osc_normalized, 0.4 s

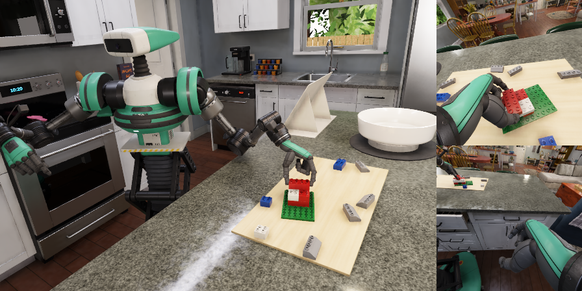R 422 -220 1077, -34 36 -87, 74 67 -1, 31, tips 15 15 124, 15 79 125, 7 44 74, -10 40 66, -21 39 60. L 359 597 995, 42 -6 -91, -15 -99 0, 37, tips 13 -11 124, 13 -83 125, 6 -45 63, -10 -43 56, -22 -42 51. Base. Camera 1230 483 1468, -92 -14 -36, -13 99 -7

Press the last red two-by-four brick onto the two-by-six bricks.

[0.000, 0.000, 0.000, 0.000, 0.000, 0.000, 0.34, 0.000, 0.000, 0.000, 0.000, 0.000, 0.000, 0.000, 0.000, 0.000, 0.000, 0.000, 0.000, 0.000, 0.000, 0.000, -0.002, 0.003, -0.100, -0.040, -0.018, 0.001, 0.53, 0.000, 0.000, 0.000, 0.000, 0.000, 0.000, 0.000, 0.000, 0.000, 0.000, 0.000, 0.000, 0.000, 0.000, 0.000, 0.000, 0.000, 0.000]
